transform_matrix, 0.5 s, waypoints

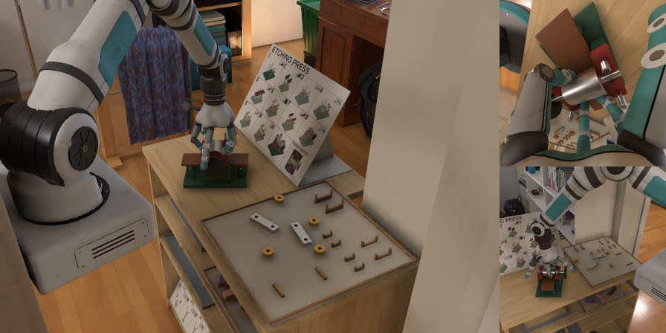R 574 288 91, -5 -8 -100, 82 -57 0, 39, tips 0 -32 146, 111 -36 130, 15 22 145, -10 20 146, -111 -36 129. Base. Camera -127 -704 842, 53 64 -55, 77 -64 -1
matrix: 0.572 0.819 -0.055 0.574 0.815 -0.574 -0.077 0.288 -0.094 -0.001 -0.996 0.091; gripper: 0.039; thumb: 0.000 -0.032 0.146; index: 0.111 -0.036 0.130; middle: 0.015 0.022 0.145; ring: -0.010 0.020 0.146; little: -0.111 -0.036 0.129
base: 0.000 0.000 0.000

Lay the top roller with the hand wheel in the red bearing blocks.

matrix: 0.571 0.819 -0.056 0.574 0.815 -0.574 -0.078 0.287 -0.096 -0.001 -0.995 0.092; gripper: 0.052; thumb: 0.000 -0.043 0.146; index: 0.112 -0.036 0.129; middle: 0.018 0.027 0.144; ring: -0.014 0.025 0.145; little: -0.111 -0.037 0.129
